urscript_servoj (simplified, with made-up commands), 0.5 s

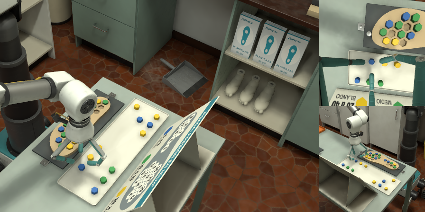R joints 77 45 -114 115 66 -67 10, 464 -186 32, -2 -4 -100, 40 92 -4, 46, tips 0 -27 169, 26 15 172, -27 15 174. Torso joints 478. Camera 979 -755 1143, -29 61 -74, 86 51 9
servoj([1.3503, 0.7939, -1.9971, 2.0012, 1.1571, -1.1677, 0.1748])
rq_move(188)
set_thumb([0.000, -0.027, 0.169])
set_index([0.026, 0.015, 0.172])
set_middle([-0.027, 0.015, 0.174])
set_torso([0.478])

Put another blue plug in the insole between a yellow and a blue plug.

servoj([1.3118, 0.7657, -2.0146, 1.9399, 1.1302, -1.1277, 0.2804])
rq_move(211)
set_thumb([0.000, -0.020, 0.165])
set_index([0.017, 0.010, 0.165])
set_middle([-0.018, 0.010, 0.165])
